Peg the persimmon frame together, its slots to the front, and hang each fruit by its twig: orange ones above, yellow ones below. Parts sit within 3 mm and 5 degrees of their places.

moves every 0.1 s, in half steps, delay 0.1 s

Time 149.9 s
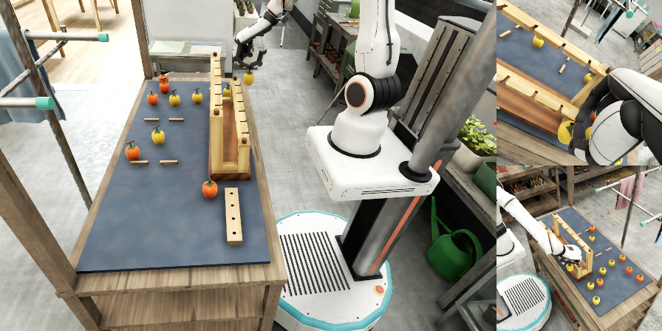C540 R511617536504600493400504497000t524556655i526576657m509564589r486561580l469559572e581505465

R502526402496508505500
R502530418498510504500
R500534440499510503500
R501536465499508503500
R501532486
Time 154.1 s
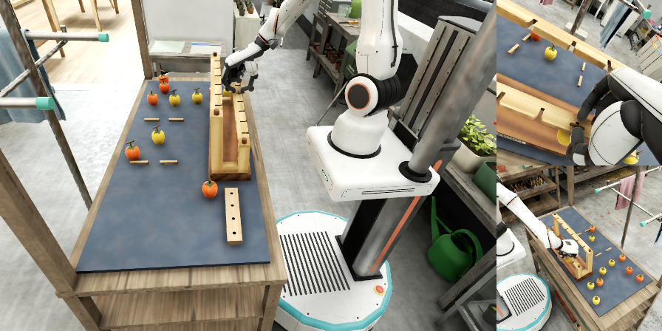C540 R500631515500599488400500505007t524545655i525588657m509560598r486559586l469556578e579504460

Rm499501506r500498506l501498504
Rm499502506r500501505
Rm500501503r500500503l500500503
R504492500m500501502r500500502
R510476501l500501502
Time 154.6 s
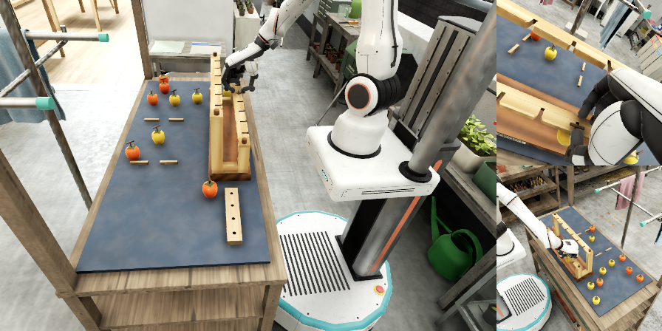C540 R500630515500599488400500505009t524544655i525589657m509561605r486557593l470555583e580504460

R521468504
R535468510500498500500
R538478527502494499500
R528490553503488501500
R519498579503480501500
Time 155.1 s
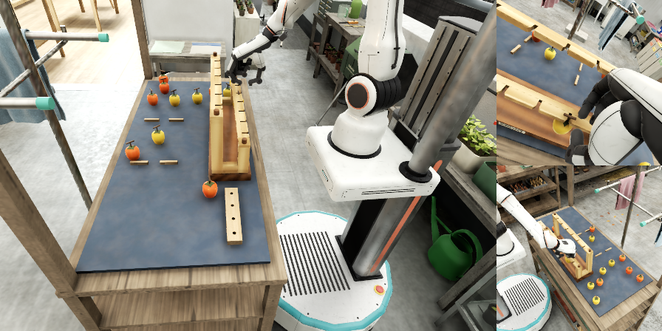C540 R508624522499600490400499500009t524544655i525589657m509562605r486557593l469555584e583503459

R519502595503476501500
R514504602504474500500
R501510603504474500500
R479518597505472502500
R456526589506472503500
